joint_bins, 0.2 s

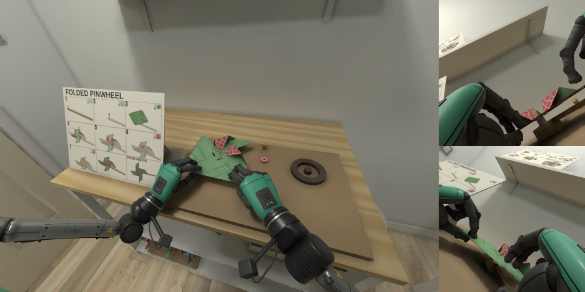R joints 28 30 -53 122 -25 -25 52, 479 88 59, 59 52 -62, 46 41 78, 34, tips 15 22 124, 24 72 125, 6 72 125, -10 40 66, -22 39 60. L joints 75 82 -110 122 -88 -59 150, 504 223 61, 85 -34 -40, -38 15 -91, 0, tips 15 -38 124, 24 -52 126, 7 -52 125, -10 -40 63, -21 -39 57. Torso joints 152. Base. Head 17 26. Camera 197 27 440, 72 26 -64, 28 -96 -7

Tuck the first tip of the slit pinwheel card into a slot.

129 127 128 127 128 128 128 86 128 130 128 128 126 128 128 127 128 128 128 128 128 128 128 128 128 128 128 128 128 128 0 128 127 128 127 129 128 127 129 128 128 128 127 128 127 127 128 128 128 128 128 128
